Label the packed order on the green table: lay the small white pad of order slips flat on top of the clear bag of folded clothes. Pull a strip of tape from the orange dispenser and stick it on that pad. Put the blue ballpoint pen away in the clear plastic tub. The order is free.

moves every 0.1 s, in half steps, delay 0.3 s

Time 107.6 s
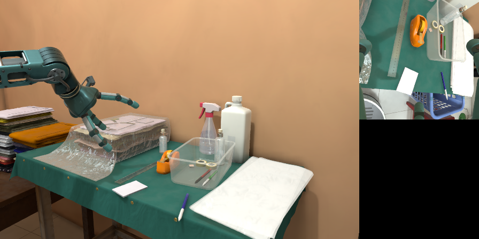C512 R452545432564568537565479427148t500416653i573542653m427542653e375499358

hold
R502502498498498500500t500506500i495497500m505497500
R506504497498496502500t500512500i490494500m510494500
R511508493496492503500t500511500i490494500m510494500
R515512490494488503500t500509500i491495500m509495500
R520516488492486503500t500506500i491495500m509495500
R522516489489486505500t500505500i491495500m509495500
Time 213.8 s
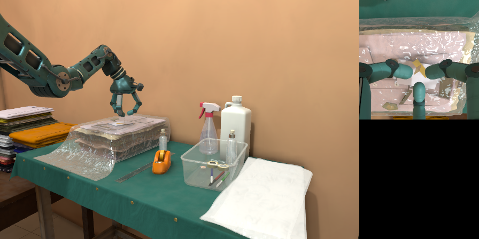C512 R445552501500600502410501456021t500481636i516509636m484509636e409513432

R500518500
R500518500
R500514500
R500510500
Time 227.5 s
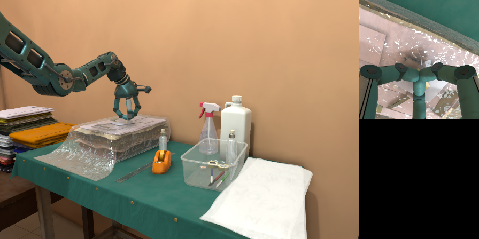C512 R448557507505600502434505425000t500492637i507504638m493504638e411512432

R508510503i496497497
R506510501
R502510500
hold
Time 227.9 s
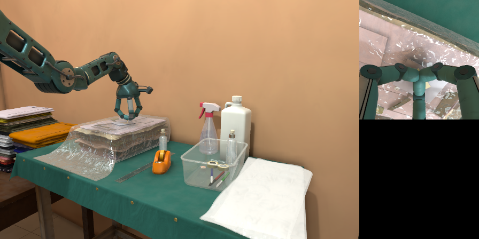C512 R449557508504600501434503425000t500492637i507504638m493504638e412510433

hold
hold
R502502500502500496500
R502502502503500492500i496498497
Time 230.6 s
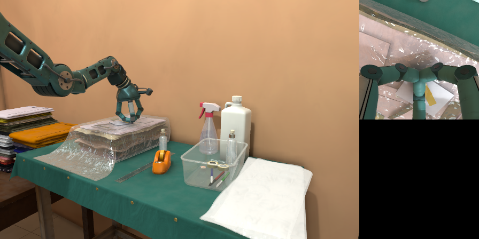C512 R451559508510599504435509425000t500492637i507504637m493504637e411513432

R502494500
R502494500m503498497
R500492500
R500492500
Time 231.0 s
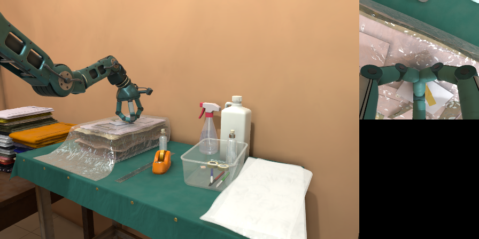C512 R451559508510599503435509425000t500492637i507504637m493504637e411513432

R500494500i498499498
hold
hold
hold
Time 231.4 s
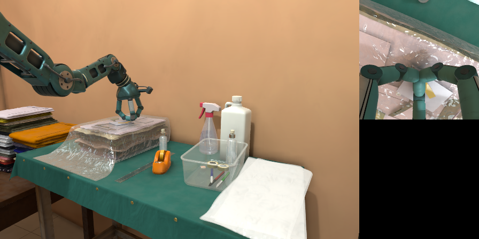C512 R451558508510599503435509425000t500492637i507504637m493504637e411512432

R494498497500502500500
R489496494500504500500
R481498491
R477502491
R475506491
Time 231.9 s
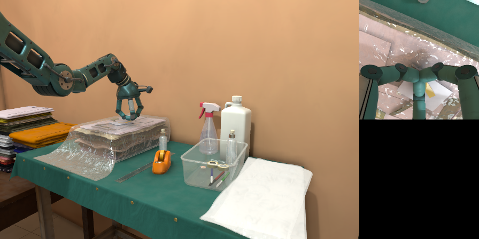C512 R451557508510599503434509425000t500492637i507504636m493504637e411513432

R481506493
R486508496
R492508499
R498508500i497498498
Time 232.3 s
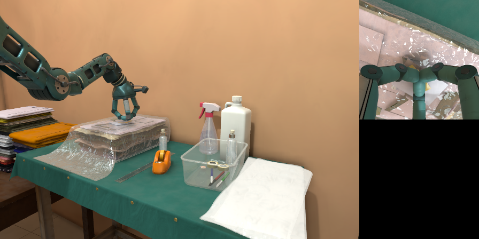C512 R446557506510599503433509426000t500492637i507504636m493504637e408516430

R500508500
R500506500
R500506500
R500504500
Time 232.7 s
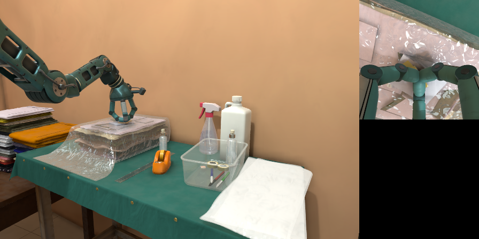C512 R444559506510599503433509426000t500492637i507504636m493504637e407517429

R500504500
hold
R500504500
hold
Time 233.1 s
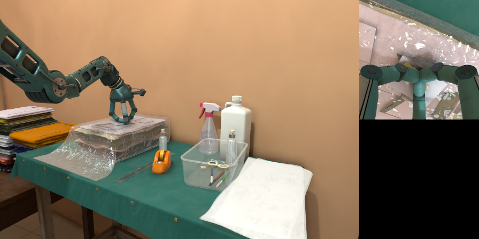C512 R445560506510599503433509426000t500492636i507504636m493504637e407517429

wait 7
R500502498m503499498
R500500498
R500500500
R500498500
R500496500
R500494500
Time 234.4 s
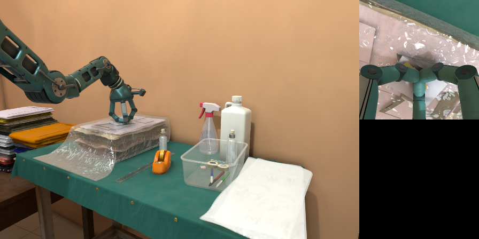C512 R444560506510599503433509426000t500492636i507504636m493504637e407517429

R502492500
R508488503
R514486504
R520490505
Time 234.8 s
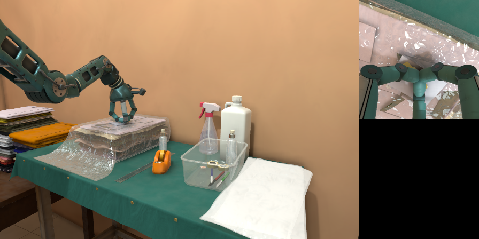C512 R444559506510599503433509426000t500492636i507504636m493504637e407517429

R524496505
R521502507
R517506506
R510510503
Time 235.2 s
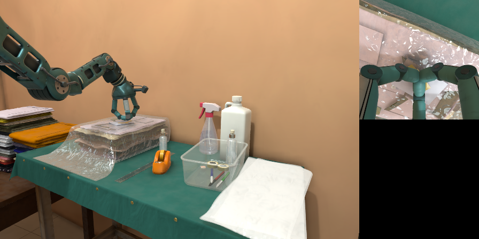C512 R447557507510599503433509426000t500492636i507504636m493504637e409515430

R504510501
R500508500
R500508500
hold
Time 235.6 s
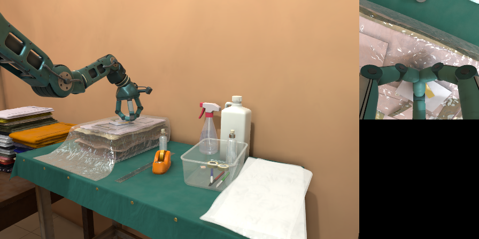C512 R451558508510599503433509426000t500492636i507504636m493504637e411513431

hold
hold
R500498500t500500499i499499499m501499498
R500494500t500495500i504502500m496502499
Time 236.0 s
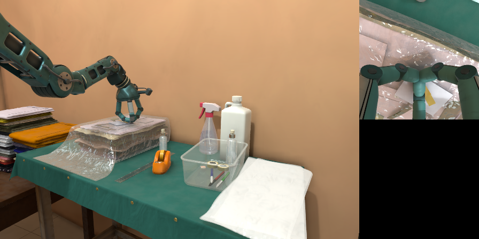C512 R451559508510599503433509426000t500492636i507504636m493504637e411513431

R500488500t500490500i510506500m491505499
R498484500t500490501i511506500m490506500
R490486497500500502500t500494500i507504500
R481492493498500504500m497502501
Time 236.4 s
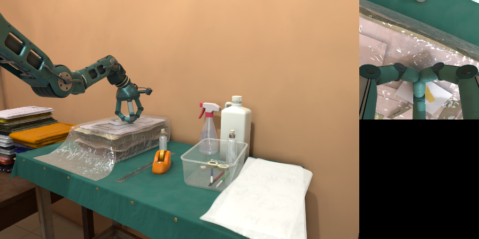C512 R451559508510599503433509426004t500489636i509505636m491505636e411513431

R477498491497500508500
R479500489497500510500
R481502489497500510500i499500500m501500500
R483504490
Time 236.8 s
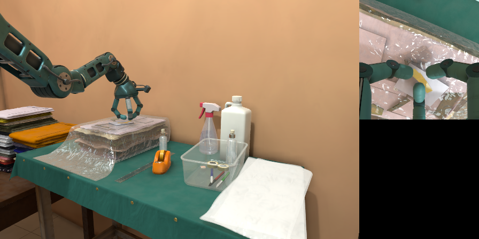C512 R448556507508600502433507426022t500481636i517510636m483510637e410513431

R487506492499500504500
R493506495i499499500m501499500
R496506498
R498506500
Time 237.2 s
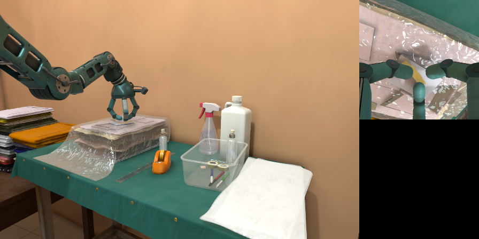C512 R444557505503600501433503426022t500481636i517510636m483510637e410515430

hold
hold
hold
R500502500
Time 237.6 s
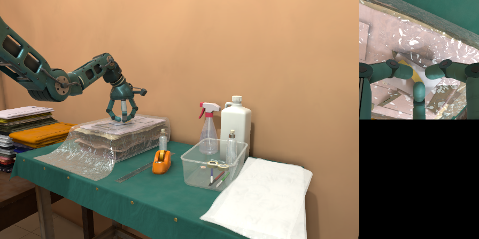C512 R443558504502600501433502426020t500481636i516509636m484509637e409516430

R498504500
R498508498498500500500
R498508500
R500506500
R500504500
R502506500
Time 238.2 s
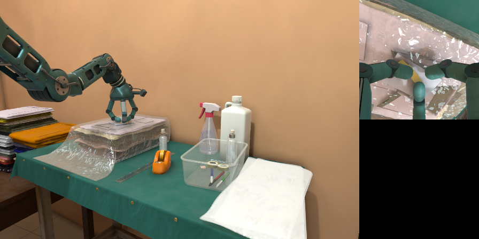C512 R443559504502600501433502426020t500481636i516509636m484509637e409516430

R500506500
R500506500
Rt500500501
R500506498
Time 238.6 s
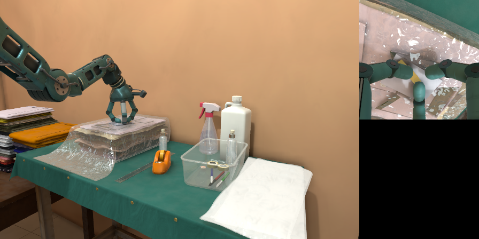C512 R443560504502600500433502426020t500482636i516509636m484509636e409516430

R500506498
hold
Rm499501501
hold
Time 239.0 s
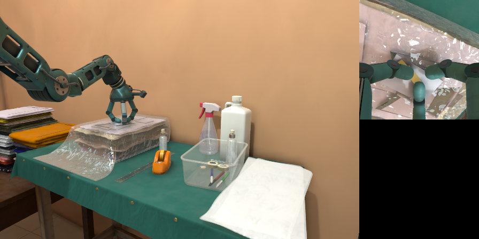C512 R443560504503600501433502426019t500482636i516509636m485509636e409516430

Rt500499502
Rm498501501
R500508498
Rt500498501
R500510498
hold
Rt500498502
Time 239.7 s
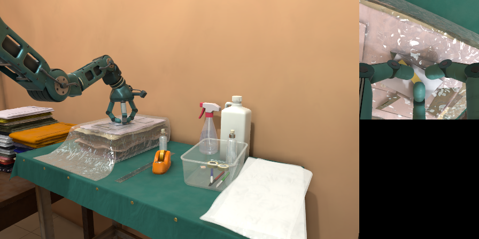C512 R443560504503600501433502426019t500483636i516509636m484509636e409516430

Rt500497502m498501502
R502502502500500500500
hold
hold
Rt500498502
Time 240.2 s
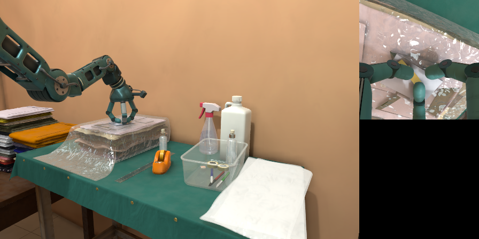C512 R443560504503600501433503426020t500482636i516509636m484509636e409516430

hold
R500500500500500500500t500499502
Rm499500501
hold
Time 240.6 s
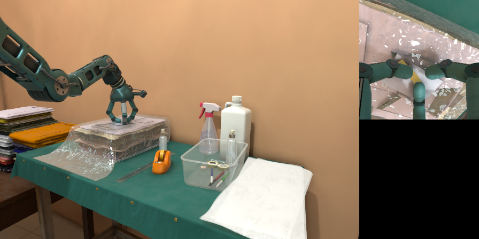C512 R443560505503600501433503426021t500481637i516509636m484509637e409516430

hold
R500504500t500497500i502501500m498501500
R500508498t500493500i505503500m495503500
R499512496498500502500t500493500m494503500
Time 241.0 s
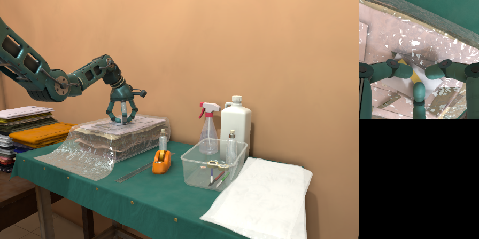C512 R443560505503600502433503426022t500481638i516509636m483510637e409516430

Rt500494500
R501510496t500495501m495503501
R501508496498500500500
R501508496m497502502
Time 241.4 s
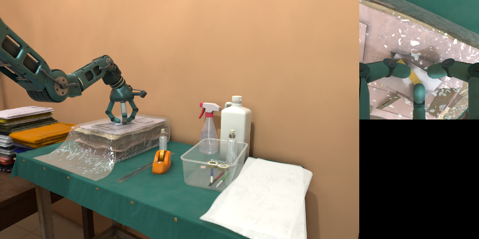C512 R443560504503600502433503426029t500477636i520511636m481511636e409516429

Rt500498502m498501502
R501508496t500499502
hold
Rt500500502m499500502
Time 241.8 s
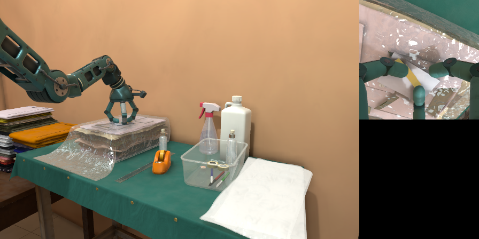C512 R443560504503600501433503426034t500474635i521512636m478513635e409517429

hold
Rt500500502m500500503
hold
hold
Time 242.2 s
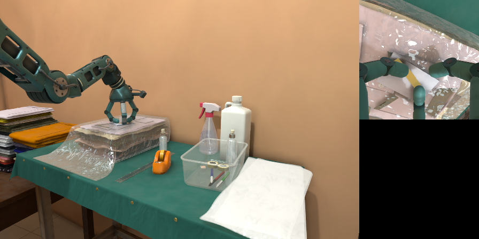C512 R443560504503600501433503426033t500475636i521512636m478513636e409517429

R500510498m500500502
hold
Rt500500501
Rm498501502
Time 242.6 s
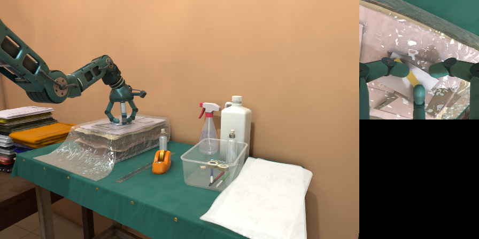C512 R443560504503600501433503426032t500476637i521512636m479512637e409517429

hold
hold
R500508498
hold
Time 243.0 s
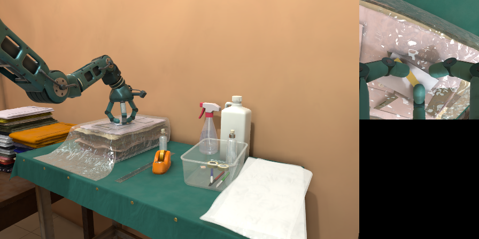C512 R443560504503600501433503426031t500476637i521512636m480511637e409517429

R500506498m497502501
R500504498t500499500
hold
R500502500
R500500500
R500496500
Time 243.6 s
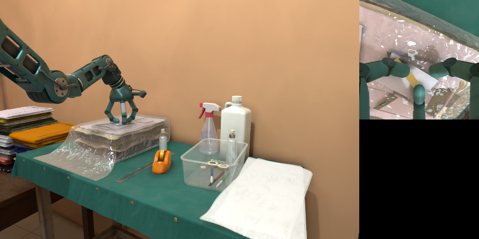C512 R443560503503600501433502426032t500476637i521512636m479512637e409517429

R500490500
R500484500m500500501
R500480500t500501499m501499499
R500478500t500501500m502499499
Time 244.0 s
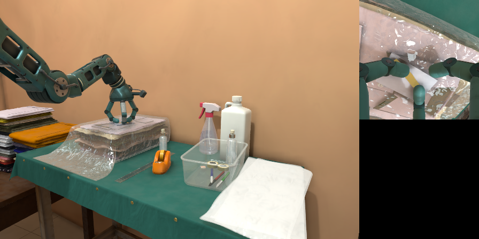C512 R443559503502600500433502426033t500476637i521512636m478513637e409517429

R500480502
R500482500
R500490500
hold
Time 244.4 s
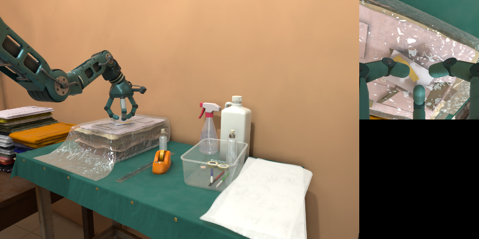C512 R443555503503600501433502426032t500476637i521512636m479512637e409516430

hold
R504496502
R506490503
R508486503
R507488505
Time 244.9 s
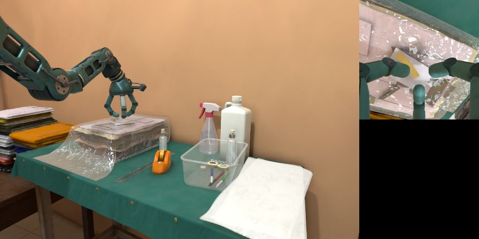C512 R443554503503600501433502426031t500476637i521512636m479512637e409515430

R509488505500500498500
R508488503
R506492501
hold
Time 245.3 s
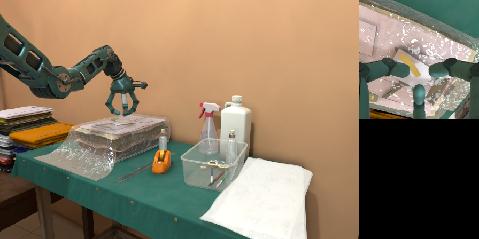C512 R444551504502600500433502426031t500476637i521512636m479512637e410514431

R500500500
hold
Ri500500501
Rt500493506i506503507m494503506
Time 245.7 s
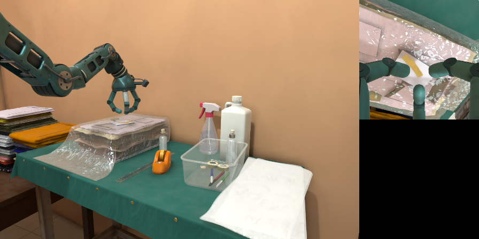C512 R446550505503600501433503426031t500476637i521512636m479512637e411513432

Rt500479513i522513516m478512515
Rt500454516i537521516m463521516
Rt500452509i543525508m457525508
Rt500464501i528516501m472516501
Rt500483498i516509498m483510498
Rm493504499
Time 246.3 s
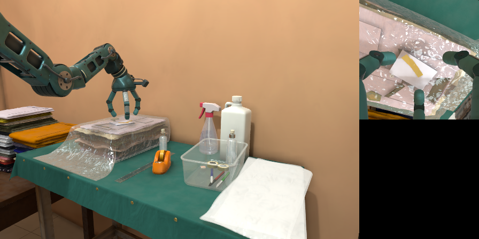C512 R445550505503600501433503426098t500442654i549529654m451528654e411513432

hold
Rt500499500
R500500500502500500500t500506500i498499500m503498500
Rt500513500i493496500m508496500
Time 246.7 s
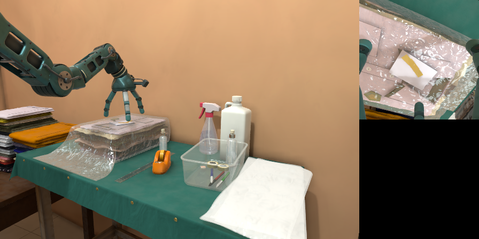C512 R445550505503600501433503426148t500416653i572542653m427542653e411513432

R500500502i491495500m510494500
Rt500508499i491495499m509495499
Rt500505499i491495499m509495499
R500502500t500505500i491495500m509495500
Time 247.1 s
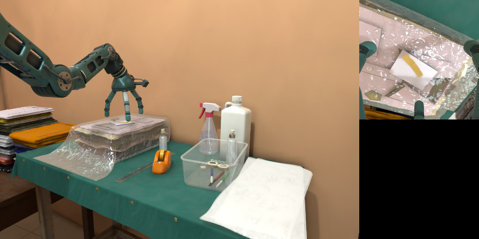C512 R445550505503600501433503426137t500426653i568539653m433539653e411513432

Rt500505500i490494500m510494500
Rt500506500i490494500m511494500
Rt500507500i490494500m510494500
R500502500t500508500i490494500m510494500
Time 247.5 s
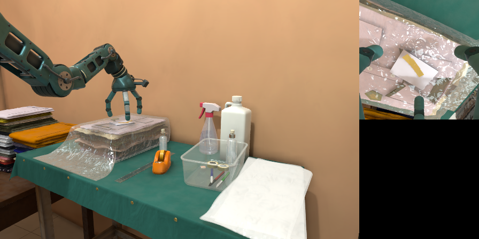C512 R445550505503600501433503426114t500433652i556532653m444532652e411513432

Rt500508500i490494500m510494500
Rt500508500i490494500m510494500
Rt500508500i490494500m510494500
R500502500t500509500i489494500m510494500
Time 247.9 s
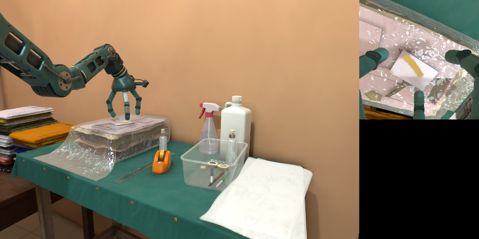C512 R445550505503600501433503426089t500442652i544525653m457525652e411513432

Rt500512500i489494500m511494500
Rt500512500i489494500m511494500
R500502500t500512500i494497500m506497500
Rt500512500i495497500m505497500
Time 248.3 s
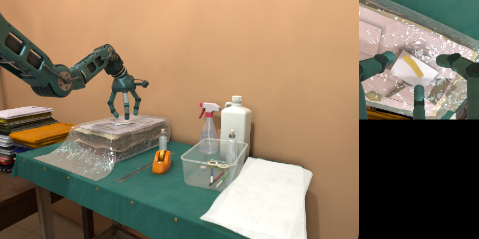C512 R445551505503600501433503426062t500453652i531518653m469518653e410513432

Rt500512500i496498500m503498500
Rt500501500i496498499m504498499
Rt500504498i491495496m509495496
R500502500t500504500i499500500m501500500
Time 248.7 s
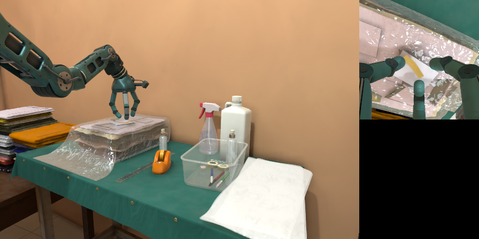C512 R445551505503600501433503426039t500469652i523513653m478513653e410513432

Rt500506499i496498499m504498499
Rt500508497i492495496m508495496
R500502500t500499501i502501501m497501501
Rt500498502i506503503
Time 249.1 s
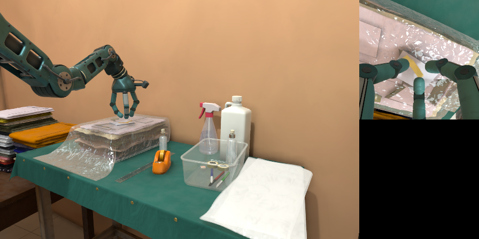C512 R445551505503600501433503426027t500475652i518510651m483510651e410513431

Ri507504503
hold
hold
R500502500
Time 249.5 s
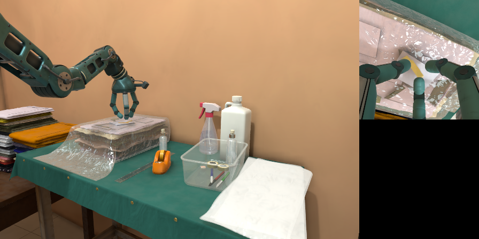C512 R445551505503600501433503426028t500476652i518511652m482511652e410513431

hold
R500502498
hold
R500502500
hold
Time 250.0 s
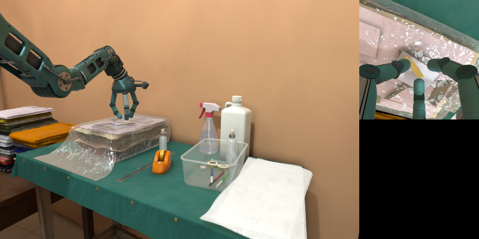C512 R445552505503600501433503426030t500476653i520512652m480511652e410513431

hold
R500500500
hold
R500502500
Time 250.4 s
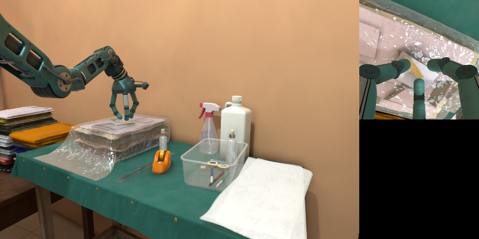C512 R445552505503600501433503426030t500476653i520512652m480511652e410513431

hold
hold
R500502500
hold
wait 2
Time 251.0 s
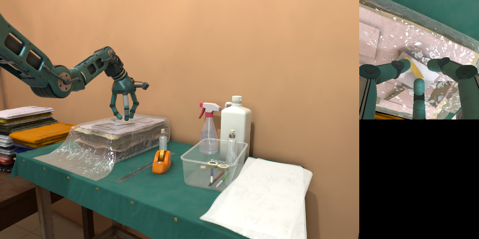C512 R445552505503600501433503426030t500476653i520512652m480511652e410513431

R498504498
R499508496500502502500
R499512496499502504500
R500512498499500504500
R502510500498500504500
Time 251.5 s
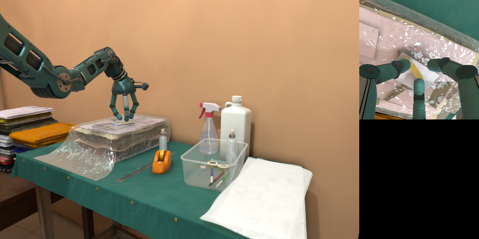C512 R445553505503600501433503426030t500476653i520512652m480511652e410514431

R502508500
R502506500500500502500
R500508500
hold
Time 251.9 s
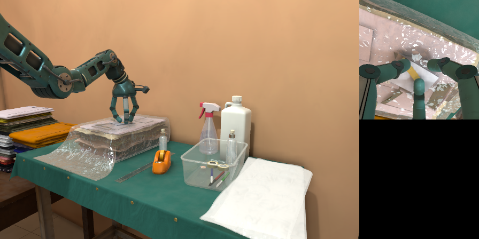C512 R445555504500600500432500426030t500476653i520512652m480511652e411514431

R498508500m499501501
hold
Rm498501501
hold
hold
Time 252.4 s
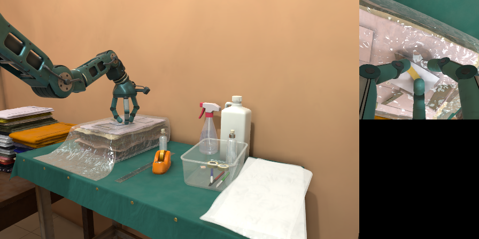C512 R445556505500600501432501426030t500476653i520512652m480511652e411513431

Rm497501501
hold
hold
R500508498498500502500
R500510500498500504500m497502502
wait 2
